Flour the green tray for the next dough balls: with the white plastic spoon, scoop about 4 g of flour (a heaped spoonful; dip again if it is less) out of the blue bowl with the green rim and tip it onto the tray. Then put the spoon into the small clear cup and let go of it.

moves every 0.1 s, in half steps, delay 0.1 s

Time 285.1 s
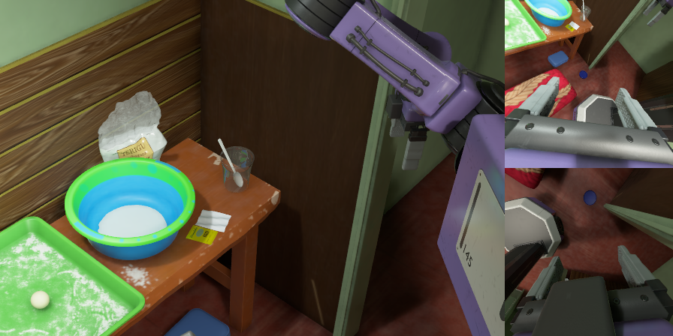C539 R584722540500600500492500600094e531620494 L504710400516557580596473500094e551656297

hold
R489500497499504503500
R469500492499508507500
R433502484498520517500
R393502477498530526500
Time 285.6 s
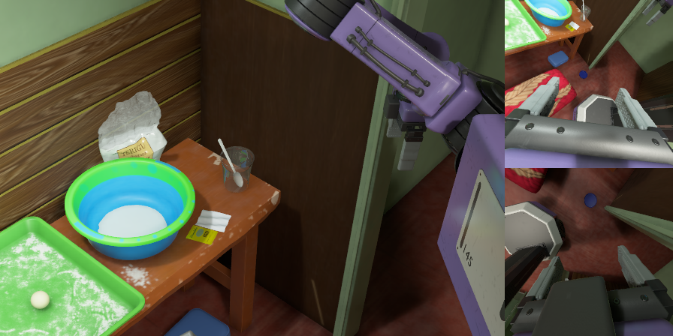C539 R579722539496600500497500600094e531619492 L504709400516558580596473500094e551656297

R354500473496544536500
R327494472495550541500
R312488475493556547500
R308482479493558551500
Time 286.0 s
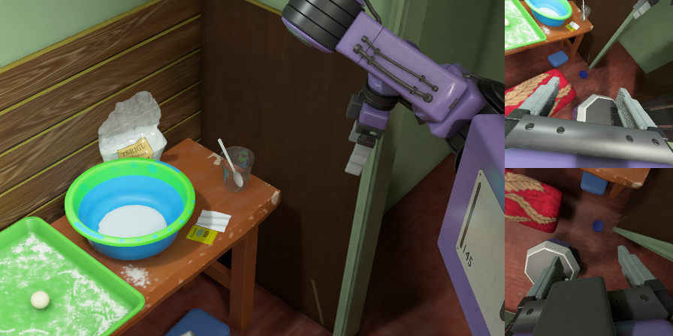C539 R551721534473596502525505597094e529617477 L504710400516558580596473501094e551656297

R311476489493558551500
R317470497493558551500
R332466503494554548500
R352466506495550546500e514490454
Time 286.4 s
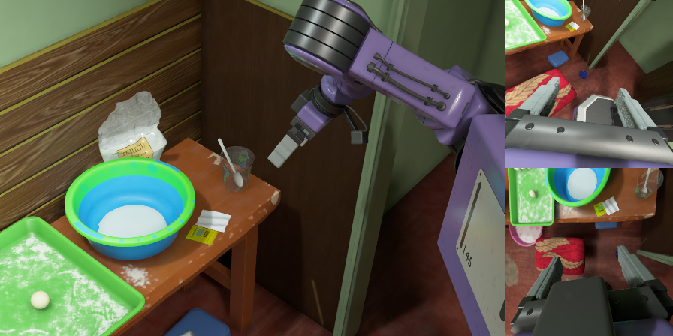C539 R519717533449585512554521582094e530618463 L504710400516558580596473501094e551656297

R386470506496540536500e517480477
R420478506498530526500e518474495
R455486505499518516500e513482502
R480492504e507490505
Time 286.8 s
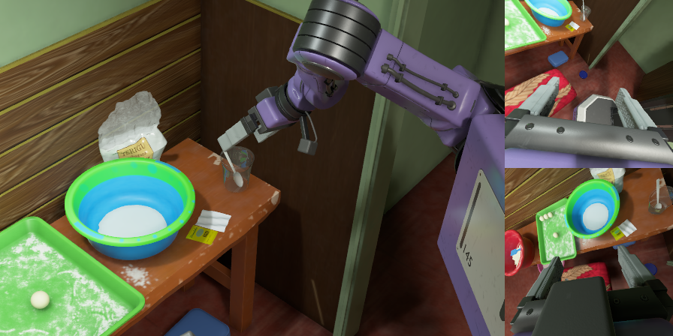C539 R503713534438576522564532570094e532615460 L504709400516557580596473501094e551656297

hold
hold
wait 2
R497500499
R493502499499500503500
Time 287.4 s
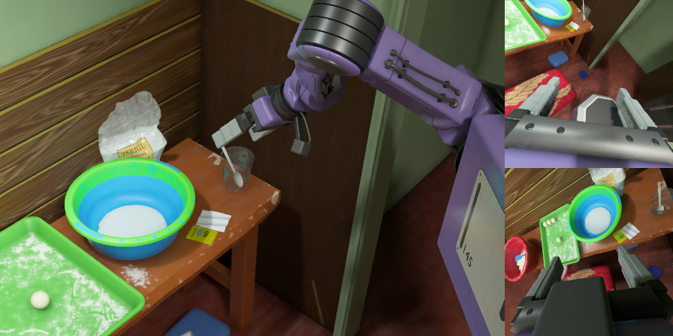C539 R501712534437574523565533568094e533614460 L504710400516557580596473501094e551656297

R483504498497498508500e500496521
R473506496497498515500e502490538
R460506496498498522500e503484553
R449504498499500528500e504484563
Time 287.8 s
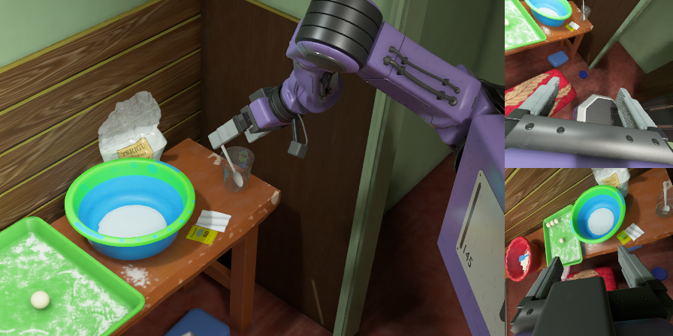C539 R499713533434572522563537569094e533613463 L504710400516557580596473501094e551656297

R436500500500502534500e507484578
R428494502501506540500e514486590
R423486509503512544500e520488602
R424476515504522546500e527492612
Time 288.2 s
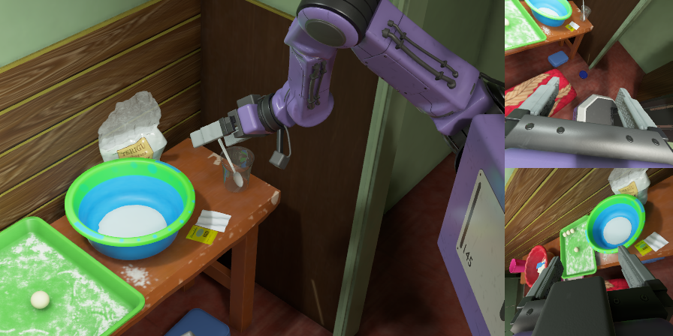C539 R488713533422558523555548568094e534611476 L504710400516557580596473501094e551656297

R427468525504532546500e534498620
R435462535505542543500e543506624
R447460546502550538500e551518627
R463462554496560527500e560528627
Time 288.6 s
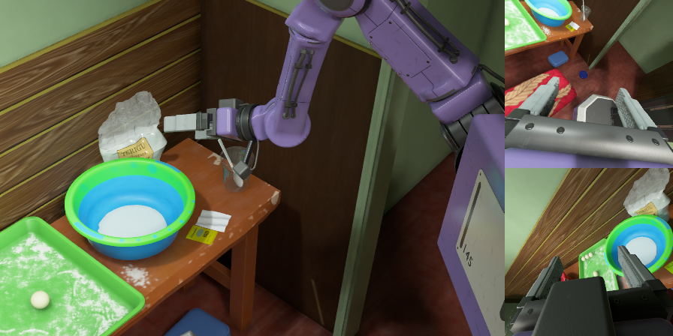C539 R474708538415531542551563558094e542611502 L504710400516557580596473501094e551656297

R479468559489566517500e564538622
R494478557478568505500e568548616
R508492550468566494500e569558606
R518504538457558487500e572568598
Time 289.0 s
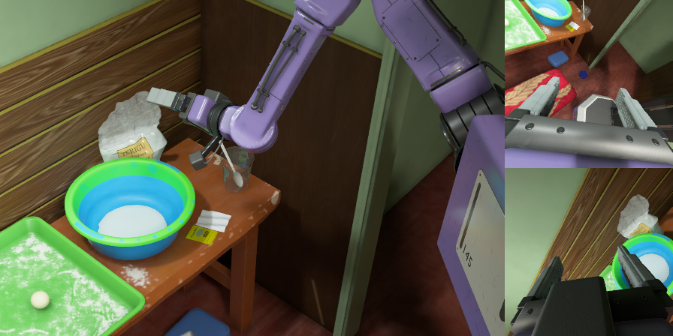C539 R470702548435529570563572529094e553619523 L504709400516557580596473501094e551656297

R525512521447550481500e570574585
R525516505439538478500e565578572
R522516491434528478500e561582560
R517516477431516480500e555580548
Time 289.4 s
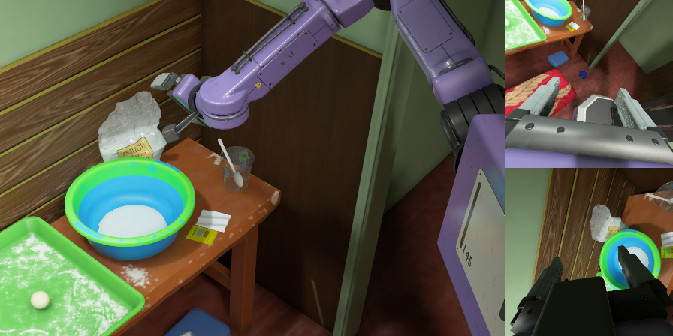C539 R474705552462559571574566485094e565632537 L504709400516557580596473501094e551656297

R514510470431506484500e549576537
R509502466436498491500e544568529
R505496466444494496500e536564522
R502492470453492500500e528554515
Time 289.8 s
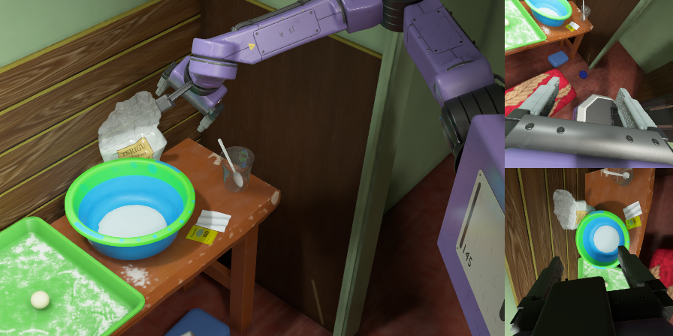C539 R476706547471584546578548460094e572642542 L504710400516557580596473501094e551656297

R502492474462492500500e523544510
R501492481473494501500
R501494488485496501500
hold
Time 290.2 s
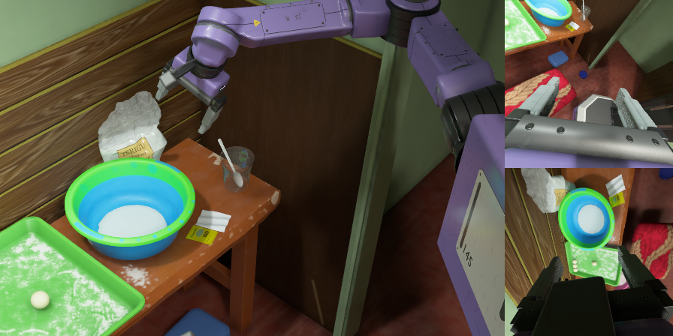C539 R476705542470593521580537453094e576651544 L504710400516557580596473501094e551656297

R499498498498500501500
hold
hold
hold
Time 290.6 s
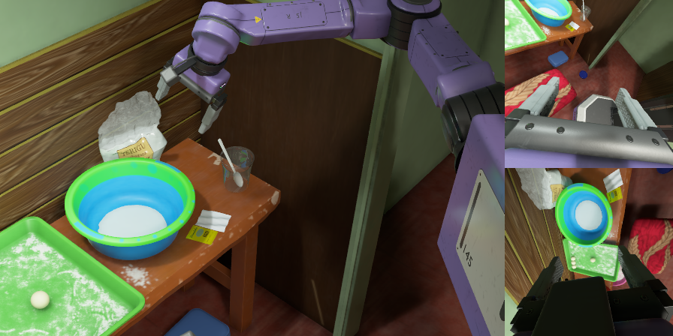C539 R476704542469593518580536452094e576652544 L504710400516557580596473501094e551656297

R500502500 L500502500
R500510500e500512500 L500510500e500510500
R500520500e500524500 L500520500e500520500
R500532500e500536500 L500532500e500532500
R500540500e500542500 L500540500e500540500
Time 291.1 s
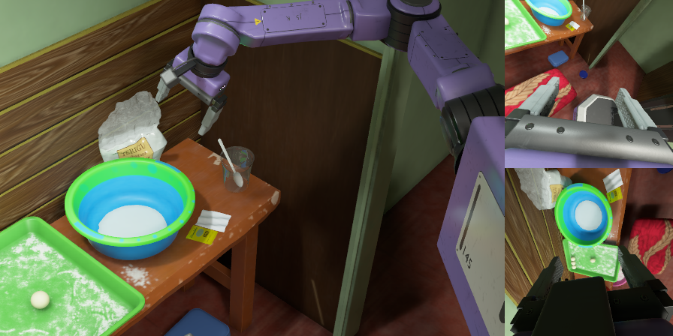C539 R476707542469593518580536452094e576655544 L504712400516557580596473501094e551659297

R500550500e500548500 L500550500e500550500
R502558499e500554500 L500558500e500558500
R500566500e500556500 L500566500e498562501
R500564500e500556500 L500564500e500560500
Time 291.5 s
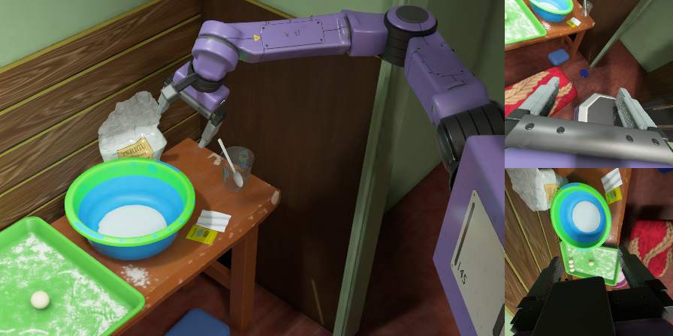C539 R477716542469593519580536452094e576664544 L504721400516558580596473501094e551669297

R500560500e500556500 L502558499e500556500
R500554500e500556500 L500556500e500554500
R500554500e500556500 L502554499e500554500
R500554500e500554500 L500556500e500556500
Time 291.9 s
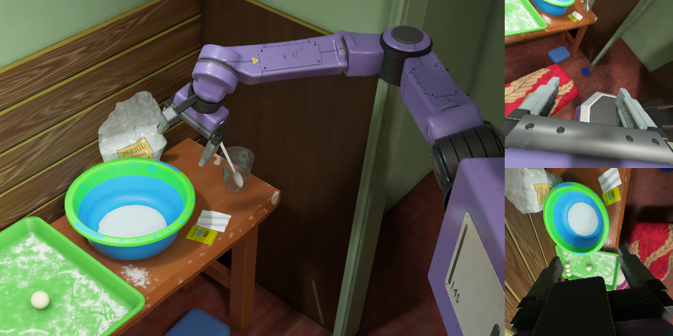C539 R476726542469593519580536452094e576672544 L504731400516557580596473501094e551676297

R500550500e500552500 L500550500e500552500
R500550500e500550500 L500550500e500552500
R500548500e500550500 L500548500e500550500
R500552500e500552500 L500552500e500552500
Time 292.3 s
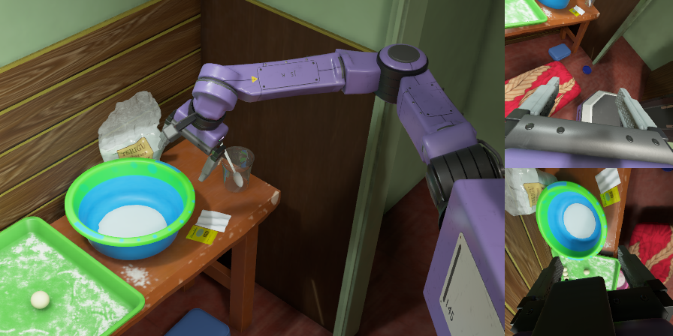C539 R476736542469593518580536452094e576683544 L504741400516557580596473500094e551688298

R500552500e500554500 L500554500e500552500
R500554500e500554500 L500554500e500554500
R500554500e500554500 L500554500e500554500
R500552500e500554500 L502552499e500552500
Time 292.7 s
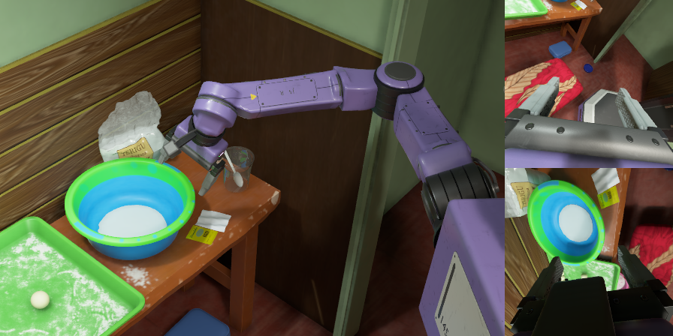C539 R476746542469593519580536452094e576693544 L504751400516557580596473501094e551698298

R502552499e500554500 L502552499e500552500
R500550500e500552500 L500550500e500550500
R500550500e500552500 L500550500e500552500
R500552500e500554500 L500554500e500554500
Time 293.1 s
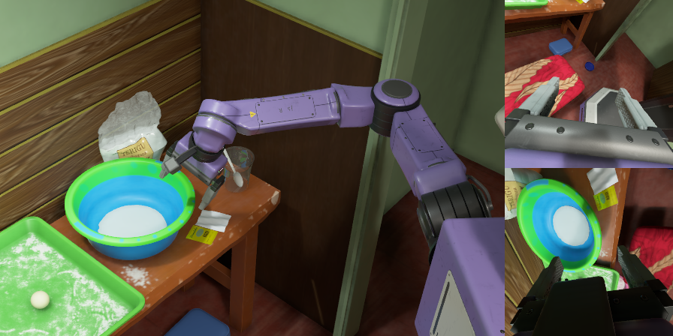C539 R477755542469593519580536452094e576702544 L504760400516557580596473501094e551707298

R500554500e500554500 L500554500e500554500
R501554497e500554500 L500554500e500554500
R500552500e500552500 L500552500e500554500
R500548500e500552500 L500548500e502552499
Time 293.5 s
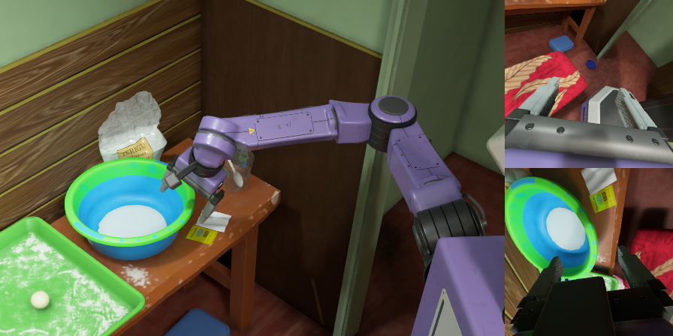C539 R476764542469593519580536452094e576710544 L504769400516557580596473501094e551714298

R500538500e500550500 L500540500e502546499
R500528500e500540500 L500528500e502536499
R500518500e500524500 L500516500
hold
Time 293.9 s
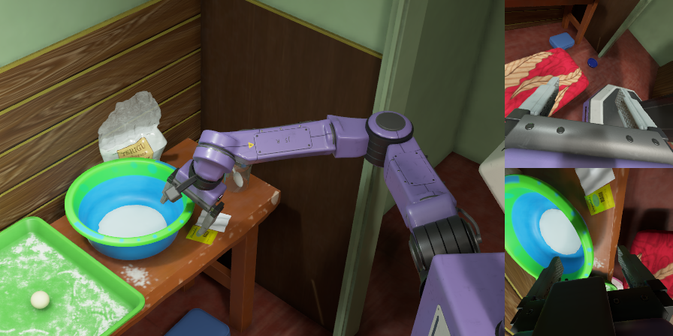C539 R476771542469593518580536452094e576718544 L504776400516557580596473500094e551723297

hold
hold
R498510501500500500494
R496522505500500500478
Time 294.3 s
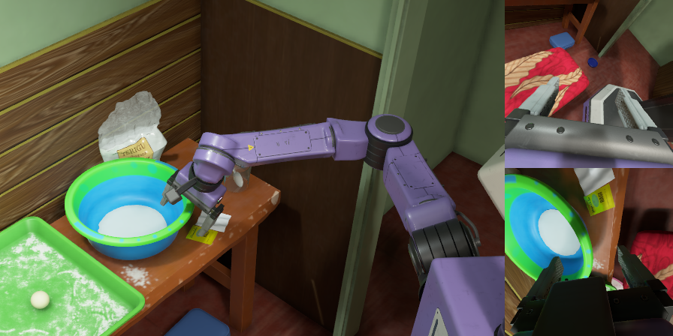C539 R476772542469593519580536452094e576719544 L504777400516557580596473501094e551724297

R489540510
R484556513500500500486
R481566515
R481566515500500500495
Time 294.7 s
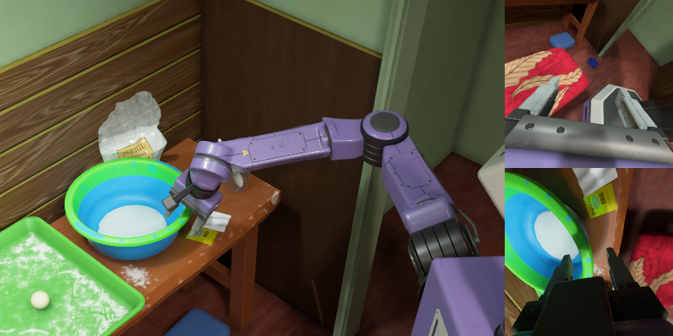C539 R474779543470593519580536452058e574717543 L504777400516558580596473501094e551724297

R482558514
R488546511
R490532507
R493520504
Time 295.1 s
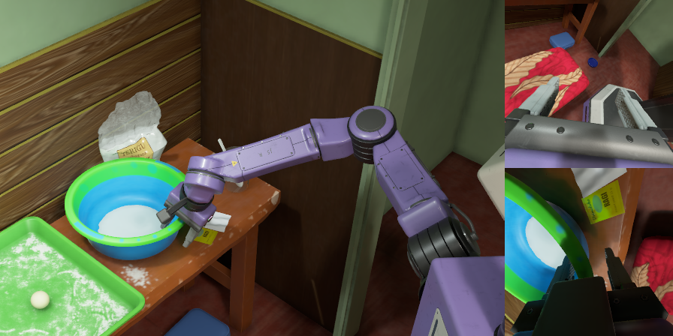C539 R471790546470594519580535452053e568713541 L504777400516558580596473501094e551724297

R496510502
hold
hold
R500500500500500500460
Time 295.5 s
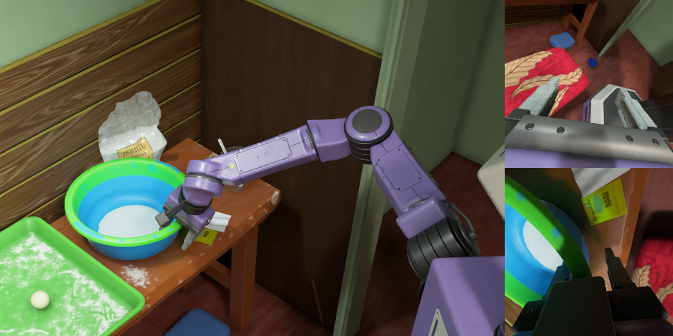C539 R471791546470593519580536452053e567713541 L504777400516557580596473501094e551724297

R500500500500500500460
R500500500500500500464
hold
hold
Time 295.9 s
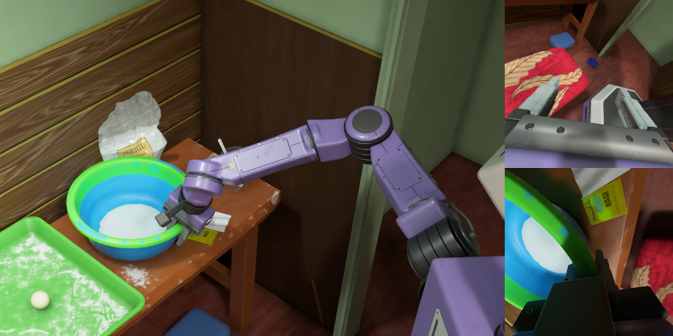C539 R471791546470593518580536452023e567713541 L504777400516557580596473501094e551724297

hold
R502496499
R502490499
R504478500504498498500
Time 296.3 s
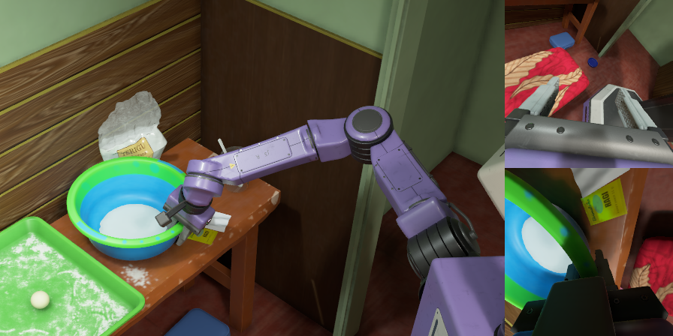C539 R471791546470594518580535452023e567713541 L504777400516557580596473501094e551724297

R508466498509496495500
R514452497520490487500
R519440497530484480500
R523430497540476470500
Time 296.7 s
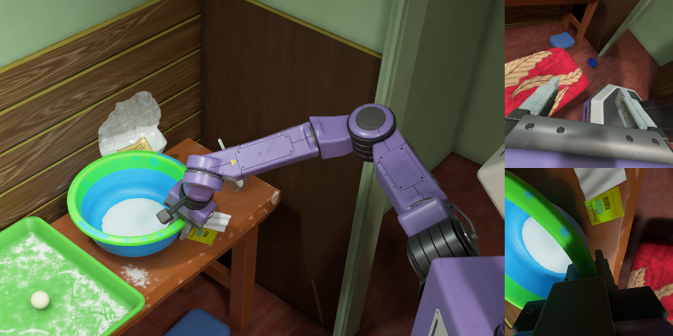C539 R473784546475593526585534459023e567710540 L504777400516558580596473500094e551724297

R524424499547470461500
R523424501552468452500
R518424504553468447500
R514426506554470444500
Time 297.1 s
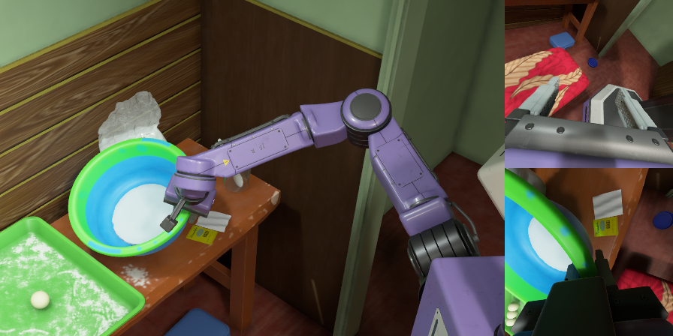C539 R478771546492586550597517485023e560695532 L504777400516557580596473501094e551724297

R511426508552472443500
R508426507549476443500
R508426507546480442500
R507426505544482445500
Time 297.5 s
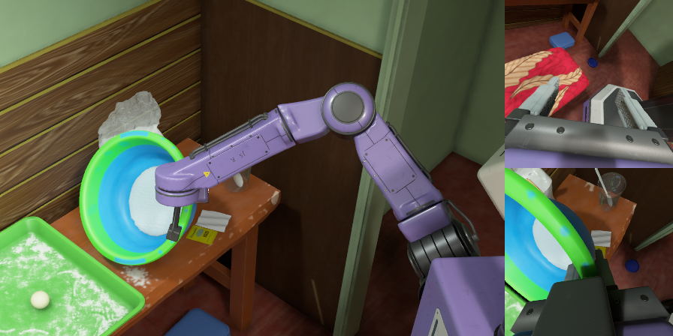C539 R479760547508570571599488500023e551686521 L504777400516558580596473501094e551724297

R505428504538486448500
R504436503532488454500
R501444502529492460500
R500460500522494473500
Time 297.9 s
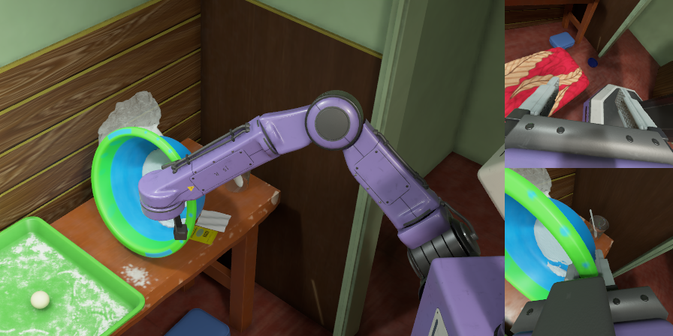C539 R480748548520548585590457503023e543680506 L504777400516558580596473501094e551724297

R498472501516496483500
R499486498509498491500
R500494500
hold
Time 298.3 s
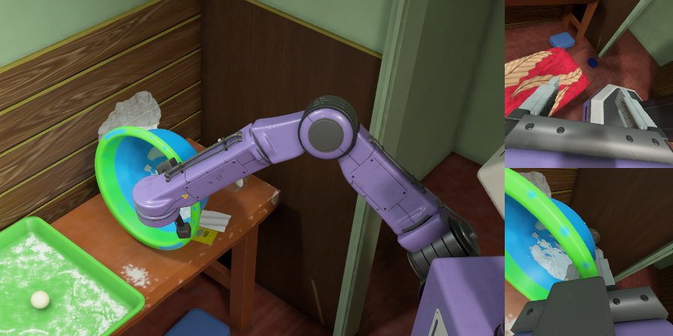C539 R480743548523538590584446501022e540679499 L504777400516558580596473501094e551724297

R500498500
hold
hold
hold
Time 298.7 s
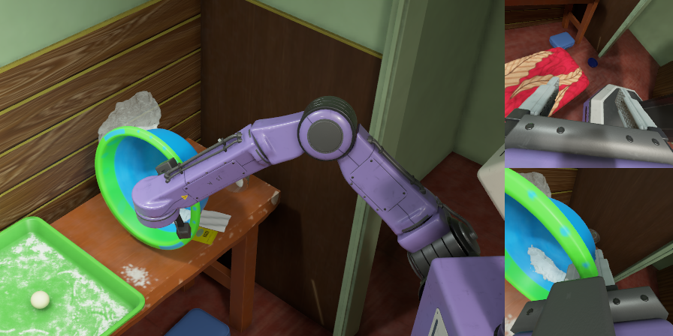C539 R480743548523537590584446501022e539679499 L504777400516557580596473501094e551724297

hold
hold
hold
hold
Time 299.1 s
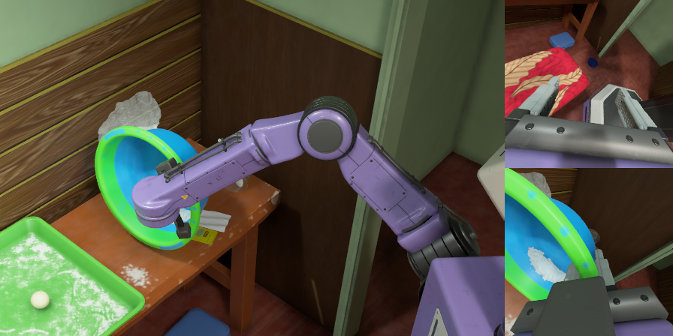C539 R480743548523537590584446501022e539679499 L504777400516557580596473501094e551724297

hold
hold
R500502500503500505500
R498510501505500513500
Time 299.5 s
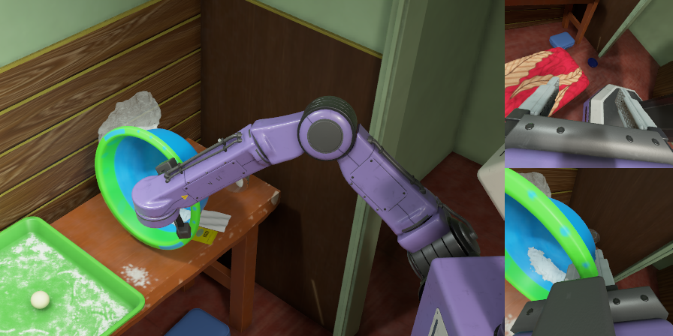C539 R480743548523537590584447500022e539679499 L504777400516557580596473501094e551724297

R496520502509500522500
R493530504511500530500
R493540504514500540500
R493546504517502545500
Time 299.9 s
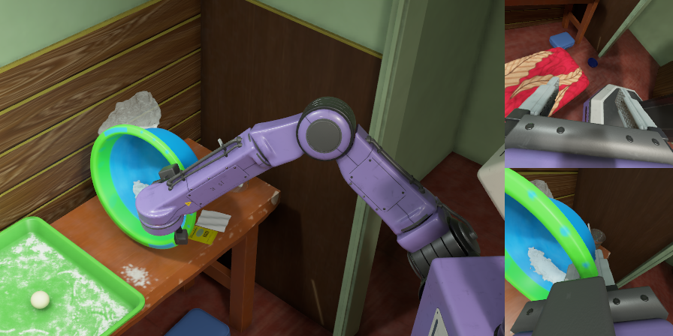C539 R479748549517535592593463497022e539681501 L504777400516557580596473501094e551724297

R493548504519502549500e487530518
R493546504519504549500
R495544503521506548500
R499542503520508546500
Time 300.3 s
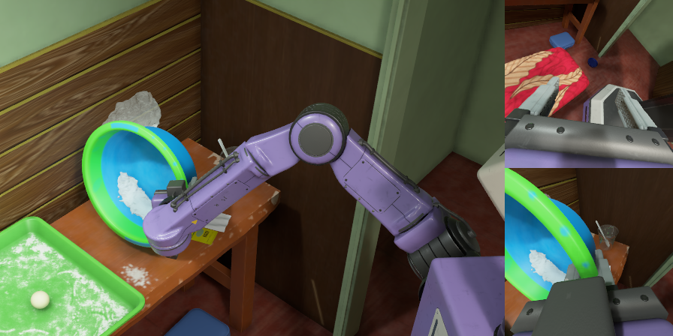C539 R478756550510529595599489493022e537685503 L504777400516558580596473501094e551724297

R500540500521510543500
R500538500520510542500
R500532500519510535500
R500526500515506528500
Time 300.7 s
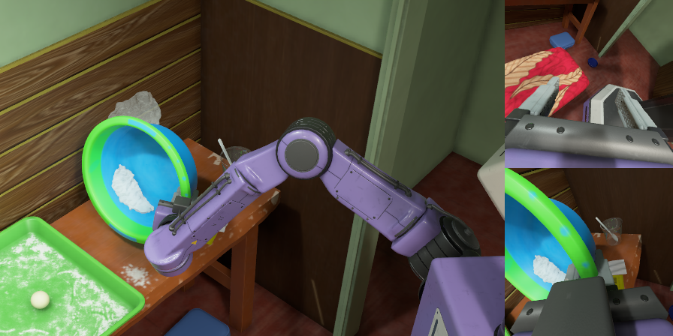C539 R478763550510519598598517487022e532692502 L504777400516558580596473501094e551724297

R502516499509504518500
R502510499504502512500
R502504499497502506500
R500504500490500507500
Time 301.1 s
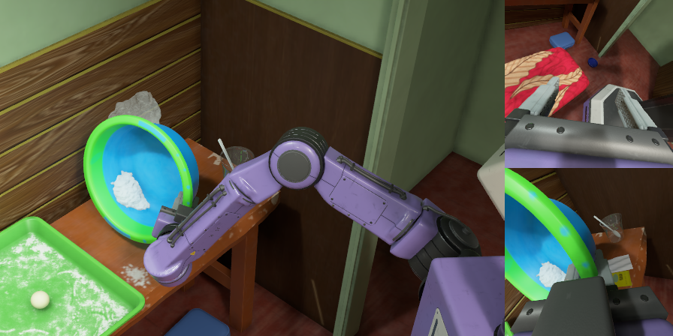C539 R478766550511515598595528485022e529697501 L504777400516558580596473501094e551724297

R501510502477498512500
R501518502464496517500
R500524500447496524500
R495528496436494529500
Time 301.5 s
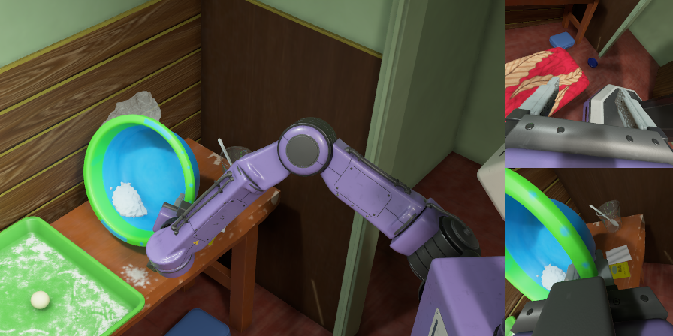C539 R478769550508531595593532482022e533695506 L504777400516557580596473500094e551724297

R492528493430494535500
R490528489427492538500
R487530489427492538500
R482534487428492540500
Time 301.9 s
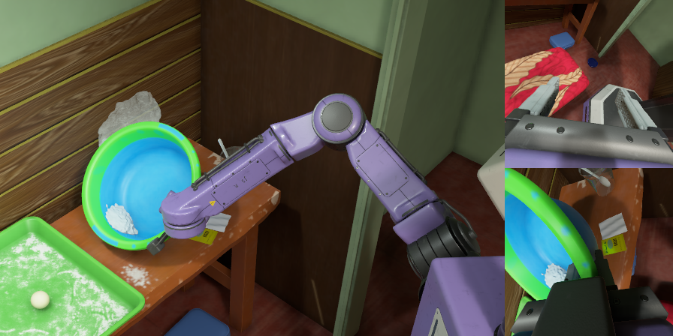C539 R477774549494569572587540470022e549695525 L504777400516557580596473500094e551724297

R479542491434492537500
R480548492442494535500
R481550494452494530500
R484548495463496524500
